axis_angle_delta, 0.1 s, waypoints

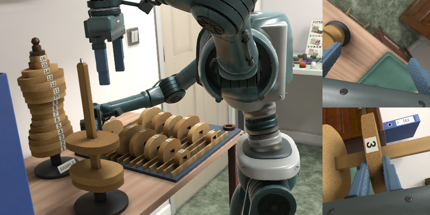R 480 56 215, -31 95 0, 1 0 100, 21. L 317 327 468, 0 0 -100, 0 100 0, 110. Base. Camera 64 1143 654, 18 -94 -31, -98 -16 -8

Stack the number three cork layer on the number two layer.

right position: -0.3 0.0 -4.4; rotation: -0.50 0.27 0.82 1.2; gripper: 0.0
left position: -0.1 0.0 0.0
base: 0.0 0.0 0.0
